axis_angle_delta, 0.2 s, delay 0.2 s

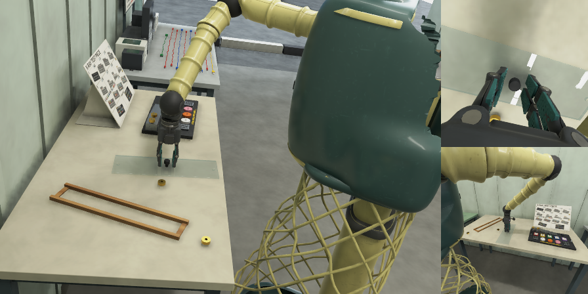R 599 63 35, 0 -1 -100, -85 -53 0, 40. Base. Camera -65 1193 835, 33 -81 -48, -89 -44 13

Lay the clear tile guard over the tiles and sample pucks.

position: 0.0 0.0 0.0; rotation: -0.04 0.08 1.00 0.5; gripper: 0.9
base: 0.0 0.0 0.0
